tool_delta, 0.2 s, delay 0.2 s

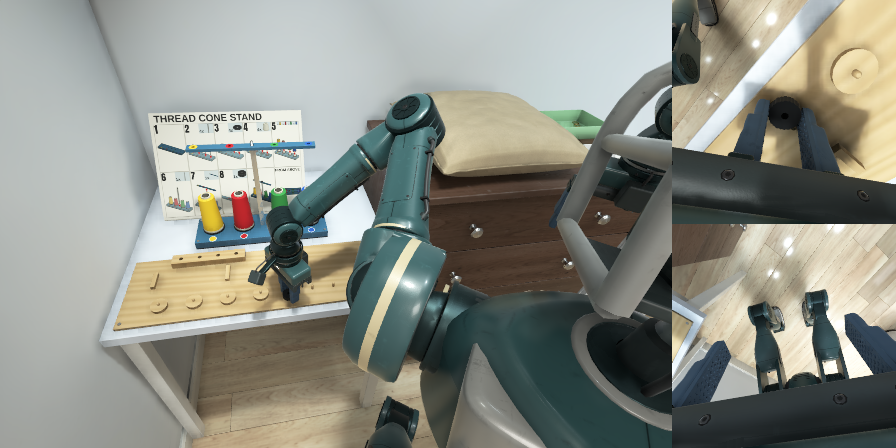R 445 353 400, 0 100 0, 87 0 -50, 110. L -82 633 471, 0 100 0, -65 0 76, 29. Base. Camera 1417, 3 66 75, 100 -4 0

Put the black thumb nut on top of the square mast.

R500500500 L500499489500500500491 B500500500
